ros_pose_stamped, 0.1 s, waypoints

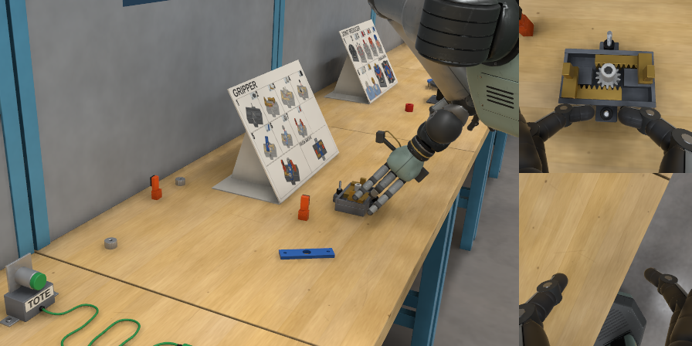R 502 -249 144, 35 -17 -92, -44 -90 0, 89, tips 0 -54 146, 23 103 129, 0 53 147, -23 102 129. L 403 80 40, 45 37 -81, 57 -82 -5, 23, tips 0 22 129, 23 -101 131, 0 -19 130, -23 -100 131. Base. Camera -632 969 619, 81 -45 -37, -47 -88 4
right_pose: {position: {x: 0.5016, y: -0.2486, z: 0.1439}, orientation: {x: 0.955, y: -0.223, z: 0.193, w: 0.047}}
right_gripper: {position: 0.0889}
right_thumb: {thumb_x: 0.0000, thumb_y: -0.0539, thumb_z: 0.1455}
right_index: {index_x: 0.0230, index_y: 0.1028, index_z: 0.1290}
right_middle: {middle_x: 0.0000, middle_y: 0.0528, middle_z: 0.1468}
right_ring: {ring_x: -0.0230, ring_y: 0.1025, ring_z: 0.1291}
left_pose: {position: {x: 0.4031, y: 0.0796, z: 0.0403}, orientation: {x: -0.910, y: -0.279, z: -0.285, w: 0.117}}
left_gripper: {position: 0.0234}
left_thumb: {thumb_x: 0.0000, thumb_y: 0.0222, thumb_z: 0.1286}
left_index: {index_x: 0.0230, index_y: -0.1008, index_z: 0.1309}
left_middle: {middle_x: 0.0000, middle_y: -0.0189, middle_z: 0.1300}
left_ring: {ring_x: -0.0230, ring_y: -0.1002, ring_z: 0.1310}
base: {forward: 0.0000, left: 0.0000, turn_left: 0.000}

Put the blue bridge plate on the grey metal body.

right_pose: {position: {x: 0.5016, y: -0.2484, z: 0.1441}, orientation: {x: 0.956, y: -0.217, z: 0.191, w: 0.048}}
right_gripper: {position: 0.0886}
right_thumb: {thumb_x: 0.0000, thumb_y: -0.0536, thumb_z: 0.1454}
right_index: {index_x: 0.0230, index_y: 0.1022, index_z: 0.1289}
right_middle: {middle_x: 0.0000, middle_y: 0.0521, middle_z: 0.1467}
right_ring: {ring_x: -0.0230, ring_y: 0.1027, ring_z: 0.1292}
left_pose: {position: {x: 0.4028, y: 0.0797, z: 0.0529}, orientation: {x: -0.908, y: -0.282, z: -0.287, w: 0.121}}
left_gripper: {position: 0.0257}
left_thumb: {thumb_x: 0.0000, thumb_y: 0.0224, thumb_z: 0.1290}
left_index: {index_x: 0.0230, index_y: -0.1027, index_z: 0.1294}
left_middle: {middle_x: 0.0000, middle_y: -0.0211, middle_z: 0.1308}
left_ring: {ring_x: -0.0230, ring_y: -0.1023, ring_z: 0.1288}
base: {forward: 0.0000, left: 0.0001, turn_left: -0.001}
